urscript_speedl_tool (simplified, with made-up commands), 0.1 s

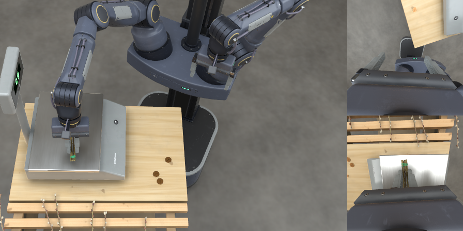R -176 1269 702, 3 97 -26, -99 0 -12, 14. L 254 1106 901, 0 100 0, -93 0 37, 110. Camera 1423, 10 82 56, 99 -12 0

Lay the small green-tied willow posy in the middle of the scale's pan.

right: speedl(in_tool([-0.007, 0.045, 0.082, 0.00, 0.00, 0.00]), a=5)
right: rq_move(230)
left: speedl(in_tool([0.000, 0.000, 0.000, 0.00, 0.00, 0.00]), a=5)
left: rq_move(0)
